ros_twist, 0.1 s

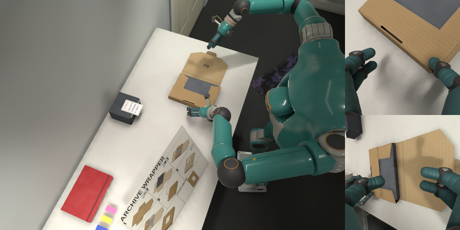R 413 -378 135, 54 40 -74, -27 -75 -60, 51, tips 0 -35 132, 12 34 133, -12 33 133. L 448 -66 53, 36 -51 -78, -92 -35 -19, 85, tips 0 52 146, 12 -50 147, -12 -50 146. Base. Camera 509 551 1239, 5 -44 -90, -100 -8 -2

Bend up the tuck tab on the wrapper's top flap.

right_twist: {linear: {x: -0.042, y: -0.119, z: -0.143}, angular: {x: -0.50, y: 0.32, z: 0.12}}
right_gripper: {position: 0.050}
right_thumb: {thumb_x: 0.000, thumb_y: 0.000, thumb_z: 0.000}
right_index: {index_x: 0.000, index_y: 0.000, index_z: 0.000}
right_middle: {middle_x: 0.000, middle_y: 0.000, middle_z: 0.000}
left_twist: {linear: {x: 0.000, y: 0.000, z: 0.000}, angular: {x: 0.00, y: 0.00, z: 0.00}}
left_gripper: {position: 0.089}
left_thumb: {thumb_x: 0.000, thumb_y: 0.000, thumb_z: 0.000}
left_index: {index_x: 0.000, index_y: 0.000, index_z: 0.000}
left_middle: {middle_x: 0.000, middle_y: 0.000, middle_z: 0.000}
cmd_vel: {linear: {x: 0.000, y: 0.000}, angular: {z: 0.00}}
